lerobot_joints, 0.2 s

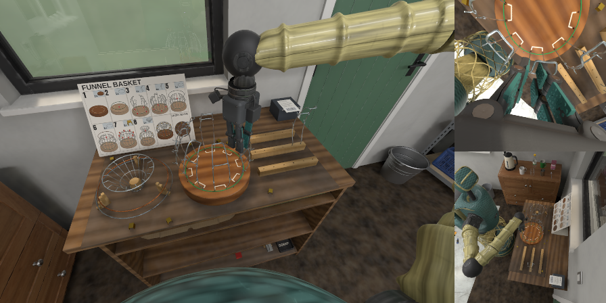R joints 130 45 67 128 -63 -79 36, 531 -110 1094, -1 1 -100, 63 -78 -1, 14. Torso joints 607. Base. Head -9 44. Camera 131 -14 1458, 71 -11 -70, -16 -99 0
{"j1.pos": 130.1, "j2.pos": 44.5, "j3.pos": 67.5, "j4.pos": 127.9, "j5.pos": -62.7, "j6.pos": -79.3, "j7.pos": 36.1, "grip.pos": 12, "t1.pos": 606.5, "forward.pos": 0.0, "left.pos": 0.0, "turn_left.pos": 0.0, "pan.pos": -9.1, "tilt.pos": 44.3}

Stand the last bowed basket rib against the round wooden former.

{"j1.pos": 131.6, "j2.pos": 45.1, "j3.pos": 68.8, "j4.pos": 126.3, "j5.pos": -60.3, "j6.pos": -81.7, "j7.pos": 35.0, "grip.pos": 13, "t1.pos": 607.2, "forward.pos": -0.1, "left.pos": 0.0, "turn_left.pos": 0.0, "pan.pos": -9.1, "tilt.pos": 44.3}
